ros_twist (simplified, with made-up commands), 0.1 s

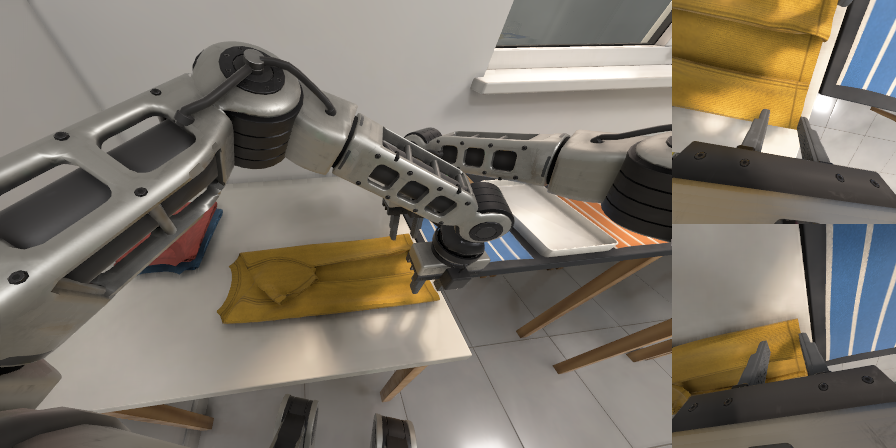R 515 -86 40, -13 -4 -99, 28 -96 0, 42. L 379 -126 40, 8 2 -100, 29 -96 0, 40. Base. Camera 120 14 439, 70 12 -70, 17 -99 0

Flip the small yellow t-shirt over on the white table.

right_twist: {linear: {x: 0.000, y: 0.000, z: -0.020}, angular: {x: 0.00, y: 0.00, z: 0.00}}
right_gripper: {position: 0.042}
left_twist: {linear: {x: 0.000, y: 0.000, z: -0.021}, angular: {x: 0.00, y: 0.00, z: 0.00}}
left_gripper: {position: 0.040}
cmd_vel: {linear: {x: 0.000, y: 0.000}, angular: {z: 0.00}}
